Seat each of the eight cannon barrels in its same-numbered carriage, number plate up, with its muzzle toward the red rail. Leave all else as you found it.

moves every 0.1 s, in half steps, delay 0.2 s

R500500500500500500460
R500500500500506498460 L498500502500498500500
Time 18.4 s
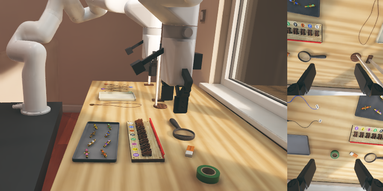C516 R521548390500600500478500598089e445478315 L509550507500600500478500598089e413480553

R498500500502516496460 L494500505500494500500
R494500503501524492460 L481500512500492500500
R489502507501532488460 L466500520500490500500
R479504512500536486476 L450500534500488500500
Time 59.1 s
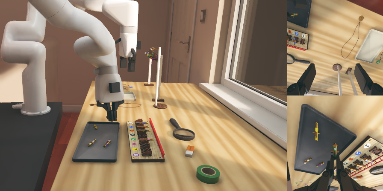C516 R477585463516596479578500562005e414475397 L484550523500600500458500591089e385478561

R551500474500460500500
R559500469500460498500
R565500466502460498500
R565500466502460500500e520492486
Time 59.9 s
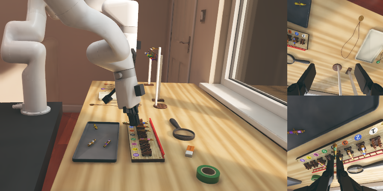C516 R498584452525596491535500594005e422472391 L484550523500600500458500591089e385478561

R540508481502460498500
R530508484500464500500
R523508489500468500500
R511506495500478500500
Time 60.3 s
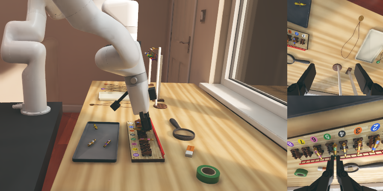C516 R508586447527596498506500600005e428471389 L484550523500600500458500591089e385478561

R506502497502488500500
hold
R500500498500498500500
hold
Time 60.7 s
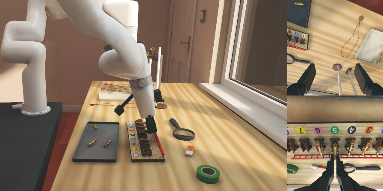C516 R512587445527596503489500599005e431471387 L484550523500600500458500591089e385478561

R500500500
hold
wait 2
R500506500
R500510500
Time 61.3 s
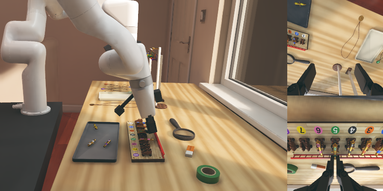C516 R512587445527596503488500599005e431471387 L484550523500600500458500591089e385478561

R500512500
R500510500
R500508502
hold
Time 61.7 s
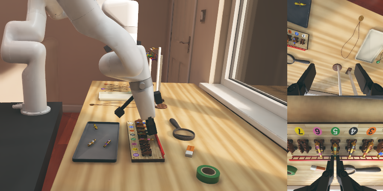C516 R512589445527596503488500599005e432471388 L484550523500600500458500591089e385478561

hold
R500500500500500500510
R500500500500500500509
hold
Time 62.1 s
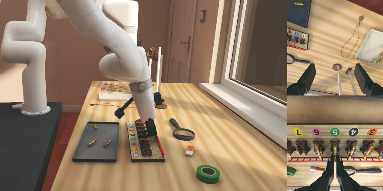C516 R512589445527596503488500599006e432472389 L484550523500600500458500591089e385478561

hold
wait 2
R500490500500504500500
R500480500500512500500
R498478502500524500500
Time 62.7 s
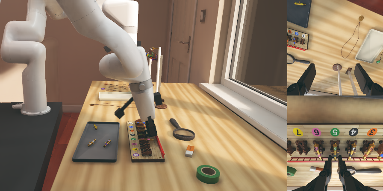C516 R512589445527596503489500599015e432472389 L484550523500600500458500591089e385478561

R494486501500534500500e481502508
R486490502500538500500e477502513
R479490506500540500500
R465492512500540500500
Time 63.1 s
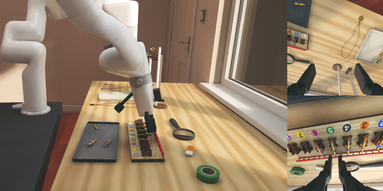C516 R510585445527596497511500599015e428471389 L484550523500600500458500591089e385478561

R451496516498540500500
R440500519498538502500
R432500524498540500500
R421500527500540500500
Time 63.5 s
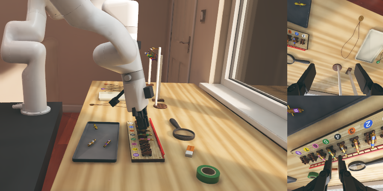C516 R503584448525596491536500593015e424471390 L484550523500600500458500591089e385478561

R413500532500538500500
R415500528500540502500e467504508
R413502528498540502500
R415504528498540500500
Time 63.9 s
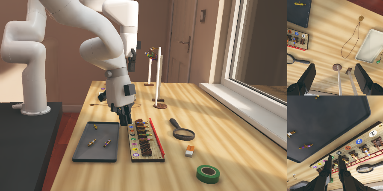C516 R484584454521597484563499577015e417471391 L484550523500600500458500591089e385478561

R425508527500540500500
R434514522500540500500
R444516519500538502500
R457516515500534502500
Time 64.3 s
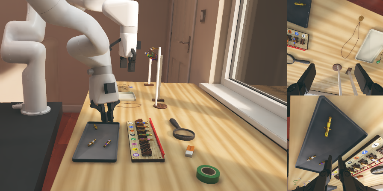C516 R470585459516597479581499559015e413473393 L484550523500600500458500591089e385478561

R473514511500530500500
R483512506500522500500
R490506503500512500500e491506507
hold
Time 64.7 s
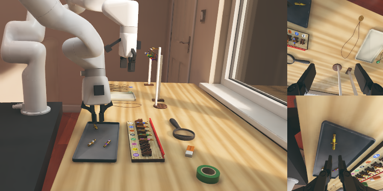C516 R461589462510596476593500537015e410476397 L484550523500600500458500591089e385478561

hold
hold
hold
hold
R500510500500502502500
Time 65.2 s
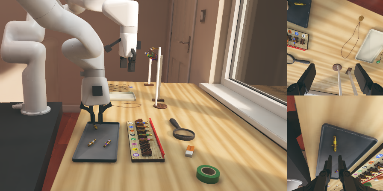C516 R461589462509597476594500535015e409476397 L484550523500600500458500591089e385478561

R500520498
R500524498500502500500
R500520498
R500516500
R500510500
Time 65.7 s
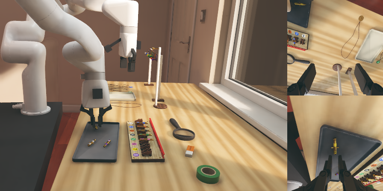C516 R461593462509597476594500534015e409478399 L484550523500600500458500591089e385478561

hold
hold
R500500500500500500485
hold
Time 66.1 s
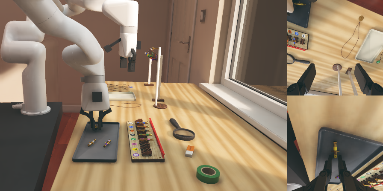C516 R461594462509597476594500534015e409478400 L484550523500600500458500591089e385478561

hold
hold
hold
hold
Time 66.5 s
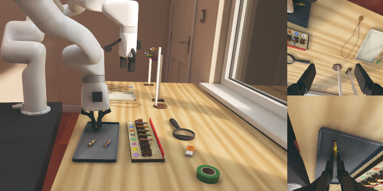C516 R461594462509597476594500534008e409478400 L484550523500600500458500591089e385478561

R500490500500504500500
R500478500500512500500
R502462502502524500500
R502456498500534500500
R506462495500538500500
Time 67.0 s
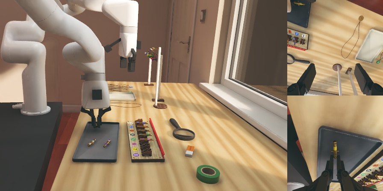C516 R461591462507597475596500528008e409477399 L484550523500600500458500591089e385478561

R507476491500540502500e500498498
R515488486500540502500
R520494480500540500500
R527498475500540500500
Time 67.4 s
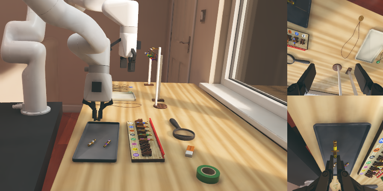C516 R462585460499597475600500497008e410476397 L484550523500600500458500591089e385478561

R531500470500540500500
R540500465500542500500
R542500461500540500500
R547500456500540500500
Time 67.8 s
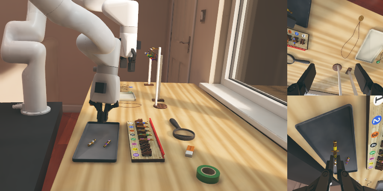C516 R468584455493597476596500472008e412475397 L484550523500600500458500591089e385478561

R551500452502540500500e516498498
R555500451502540500500
R555500451500540500500
R553502452500540500500
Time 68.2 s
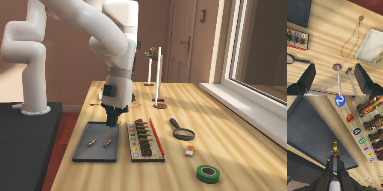C516 R478584446487597480584500445008e415474396 L484550523500600500458500591089e385478561

R553500452502540500500
R551500454502540498500
R546500461500540498500
R540502465500540500500e513508511
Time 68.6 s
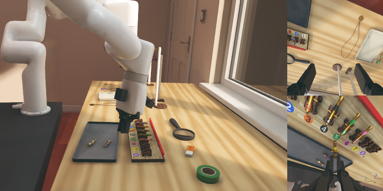C516 R490584435481597486561500421008e421474396 L484550523500600500458500591089e385478561

R537504468500540500500
R531506474500540500500
R524508479500538500500
R516508484500536498500
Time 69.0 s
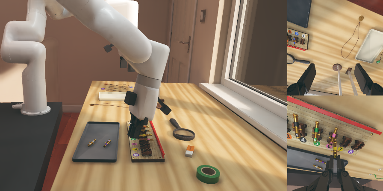C516 R497585429478597491539500408008e423476397 L484550523500600500458500591089e385478561

R511508489500530498500
R507506495502522498500
R506504497502512500500
R502500500500506500500
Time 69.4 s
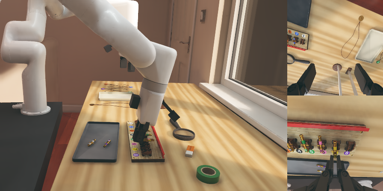C516 R501587426477597496515500401008e425477398 L484550523500600500458500591089e385478561

R500500500
hold
hold
hold
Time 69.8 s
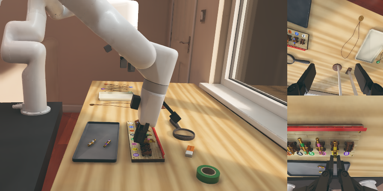C516 R501587425477597497512500401008e425477398 L484550523500600500458500591089e385478561

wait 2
R500504500
R500510500
R500512500
R500510500
R500508500
hold
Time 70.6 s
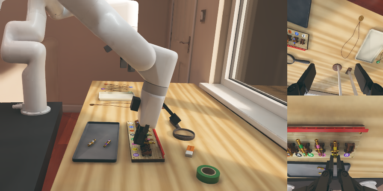C516 R501588426477597497512500401008e426477399 L484550523500600500458500591089e385478561

hold
R500500500500498500510
R500500500500498500507
hold
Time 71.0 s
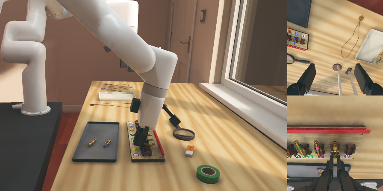C516 R501589426477597497512500401008e426478399 L484550523500600500458500591089e385478561

hold
hold
hold
R500490500500496500500
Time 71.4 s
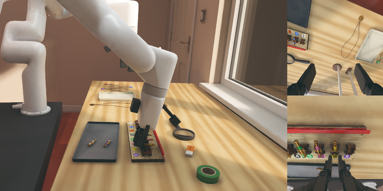C516 R501589426477597497513500401015e426478399 L484550523500600500458500591089e385478561

R500482500500490500500
R500478500500478500500e493494495
R494484499500466502500e494496497
R486488500500460502500
R476490501500462502500
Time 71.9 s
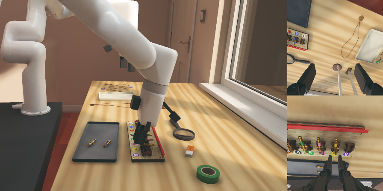C516 R501586426478597494524500403015e425477398 L484550523500600500458500591089e385478561

R462494502498462500500
R452496503498460500500
R440500503498460500500
R432500504500460502500
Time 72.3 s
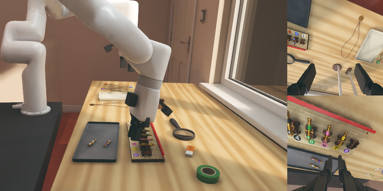C516 R495584426479597488550500414015e422473393 L484550523500600500458500591089e385478561

R422500507498460502500e475474455
R422500505498462500500e478476450
R422504505498462500500
R430510502498462500500
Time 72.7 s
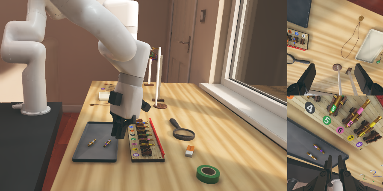C516 R481584427483597482573500432015e417467383 L484550523500600500458500591089e385478561

R436514505498460500500
R442516505498462500500
R458514503500466500500
R470514501500470502500
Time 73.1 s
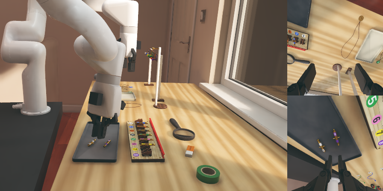C516 R466586428489597477589500455015e417464375 L484550523500600500458500591089e385478561

R482510502500478502500
R490506501500488500500
R498502500500496500500
hold
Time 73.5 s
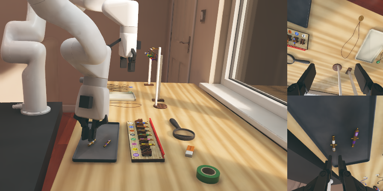C516 R460589428493597475596500473015e417464374 L484550523500600500458500591089e385478561

hold
hold
hold
R500510500
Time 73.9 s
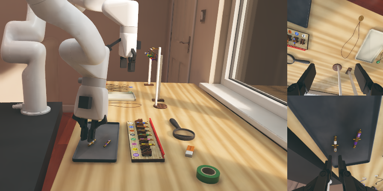C516 R460589428493597475596500474015e417464374 L484550523500600500458500591089e385478561

R500520500
R500524498
R502520498e483510524
R500514498e486508518
R500508500e493504511
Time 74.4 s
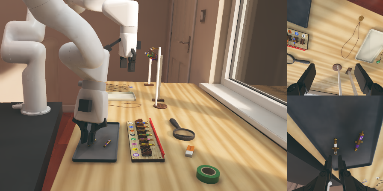C516 R460593428493597475596500474015e414466379 L484550523500600500458500591089e385478561

Re500502504
R500502500
hold
hold
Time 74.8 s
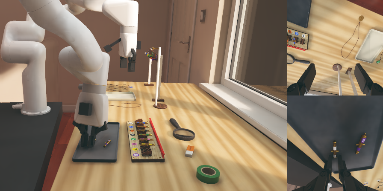C516 R460594428493597475596500474015e413467381 L484550523500600500458500591089e385478561

hold
R500500502500500500485
hold
hold
hold
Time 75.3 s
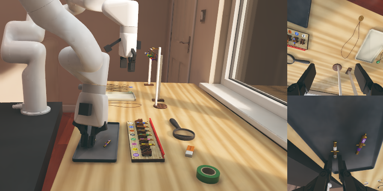C516 R460594428493597475597500474008e413467381 L484550523500600500458500591089e385478561

hold
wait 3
R500490500500506500500
R500478500500512500500
R502464502500522500500
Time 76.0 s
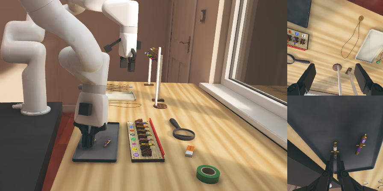C516 R460594428493597475596500472008e413466380 L484550523500600500458500591089e385478561

R503456508500532500500
R512462521500540500500
R522474532500540500500
R532486551498538500500
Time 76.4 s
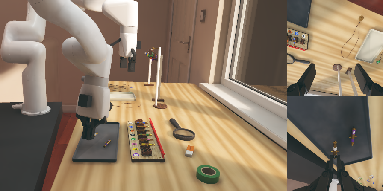C516 R461586430488597478588500452008e417464374 L484550523500600500458500591089e385478561

R546492565500540500500
R553498580502540500500
R562500585502540500500e507556594
R563502589502540500500e520562588
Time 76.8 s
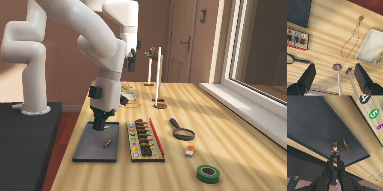C516 R468584440483597481573499432008e413469386 L484550523500600500458500591089e385478561

R563504591502540500500e531562577
R565504591502540500500e544562565
R563504589502538500500e551564557
R558508582502540500500
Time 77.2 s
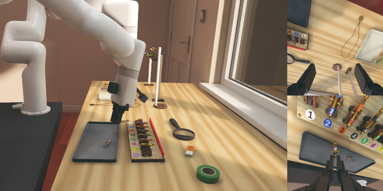C516 R483585461478597487548499412008e419485407 L484550523500600500458500591089e385478561

R553510572502540500500
R540510554502536498500
R527506539502530498500
R513504523502522498500
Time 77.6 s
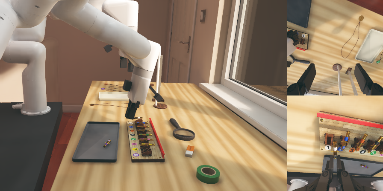C516 R493586476476597493523499403008e429496415 L484550523500600500458500591089e385478561

R509502509502514500500
R504500502
hold
hold
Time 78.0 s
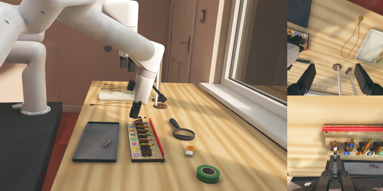C516 R495587479476597497512500401008e431498416 L484550523500600500458500591089e385478561

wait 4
R500504500
R500508500
R500512500
R500510500
R500508500
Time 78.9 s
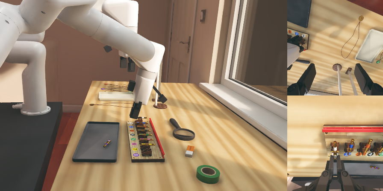C516 R495588479476597497512500401008e431498416 L484550523500600500458500591089e385478561

hold
R500504500
R500500500500500500510
R500500500500500500507
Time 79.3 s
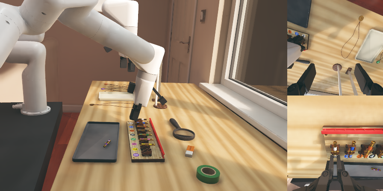C516 R495589479476597497512500401008e431499417 L484550523500600500458500591089e385478561

hold
hold
hold
hold
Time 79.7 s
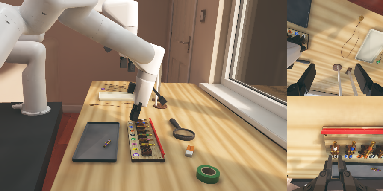C516 R495590479476597497512500401015e431499417 L484550523500600500458500591089e385478561

R500490500500494500500
R500480500500488500500
R500476498500478500500
R497484492500468500500
R492490483500460500500e490494499
R487490471500460500500
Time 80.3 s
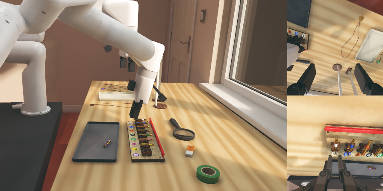C516 R495586479476597494523500403015e431497416 L484550523500600500458500591089e385478561

R481494456498460500500
R477496440498460500500
R467498425498460500500
R462498416500460500500
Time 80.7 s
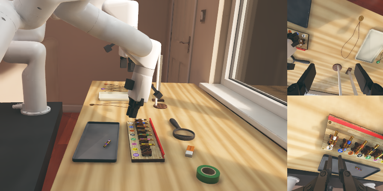C516 R492585473478597489547500412015e428494414 L484550523500600500458500591089e385478561

R459498408500460500500e456442451
R459502404498462500500e459444444
R457506406498462500500e467448437
R460508410498460500500
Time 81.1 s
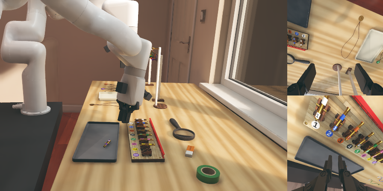C516 R484584454483597482573500431015e417480402 L484550523500600500458500591089e385478561

R465512421498460500500
R468516435498462500500
R478516450498464500500
R484514464498470500500
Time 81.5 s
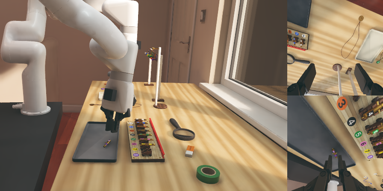C516 R477586438487597478588501452015e415472392 L484550523500600500458500591089e385478561

R492508479498478498500
R495506491498488498500
R500502498
R500502498500498500500
